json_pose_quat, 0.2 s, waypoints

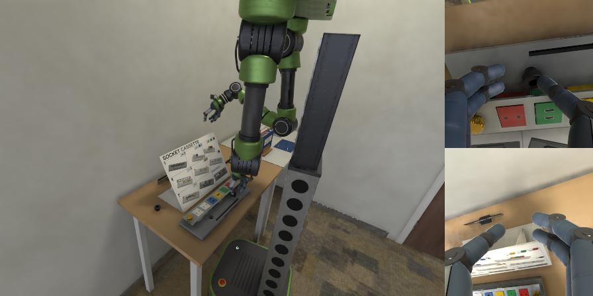R 461 -220 1143, 50 0 -87, -35 -92 -20, 32, tips 0 -25 146, 12 24 146, -12 24 147. L 172 -20 853, 0 0 -100, 41 91 0, 39, tips 0 31 146, 12 -25 147, -12 -25 146. Base. Camera -80 851 1568, 34 -82 -46, -91 -41 6
{"right": {"position": [0.461, -0.220, 1.143], "rotation": [0.051, -0.945, 0.199, -0.253], "gripper": 0.032, "thumb": [0.000, -0.025, 0.146], "index": [0.012, 0.024, 0.146], "middle": [-0.012, 0.024, 0.147]}, "left": {"position": [0.172, -0.020, 0.853], "rotation": [0.002, 0.210, 0.978, 0.000], "gripper": 0.039, "thumb": [0.000, 0.031, 0.146], "index": [0.012, -0.025, 0.147], "middle": [-0.012, -0.025, 0.146]}, "base": [0.000, 0.000, 0.000]}

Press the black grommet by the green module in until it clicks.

{"right": {"position": [0.460, -0.220, 1.143], "rotation": [0.051, -0.946, 0.195, -0.252], "gripper": 0.031}, "left": {"position": [0.171, -0.024, 0.838], "rotation": [-0.003, 0.211, 0.977, -0.013], "gripper": 0.021, "thumb": [0.000, 0.013, 0.143]}}
